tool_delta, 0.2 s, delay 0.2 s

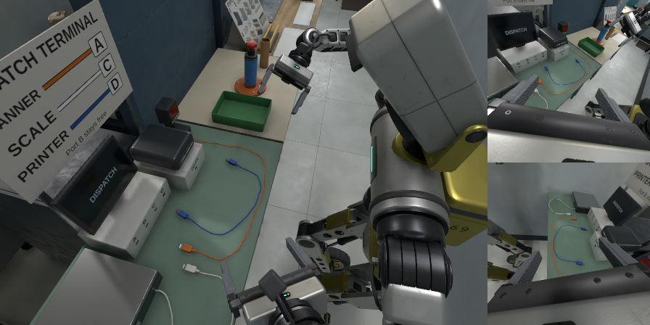R 105 512 645, -46 49 -74, -87 -41 26, 110. L 29 462 160, -28 49 82, 94 -2 33, 110. Base. Camera 778, 0 78 62, 100 0 0

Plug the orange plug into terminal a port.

R502499499500500500500 L500502498500500500500 B498500500
